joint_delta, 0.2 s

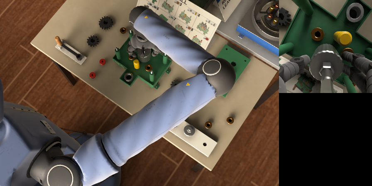R joints 103 25 -118 109 -65 4 53, 698 -69 906, 0 0 -100, -49 87 1, 70, tips 0 -47 176, 15 46 178, -15 45 178. Torso joints 742. Base. Camera 196 -504 2509, 19 20 -96, 59 -81 -5

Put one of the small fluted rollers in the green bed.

R507503505505494507503501t500499500i500500500m500500500 B500500500
